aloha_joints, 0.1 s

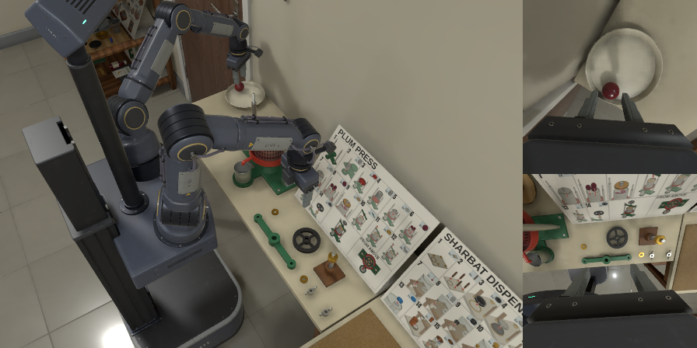R joints -58 7 -69 112 -15 62 -4, 359 -305 242, 0 0 -100, -1 -100 0, 74. L joints 14 51 -10 65 -13 58 -74, 575 399 72, 0 0 -100, -87 -50 0, 43. Torso joints 513. Base. Camera -111 -887 1236, 33 54 -78, 85 -53 -1
[0.250, 0.892, -0.170, 1.130, -0.233, 1.013, -1.289, 0.39, -1.009, 0.117, -1.203, 1.958, -0.266, 1.088, -0.063, 0.68, 0.513, 0.000, 0.000, 0.000]

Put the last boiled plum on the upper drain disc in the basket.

[0.250, 0.894, -0.170, 1.131, -0.234, 1.010, -1.288, 0.39, -1.009, 0.117, -1.203, 1.958, -0.266, 1.088, -0.063, 0.68, 0.513, 0.000, 0.000, 0.000]
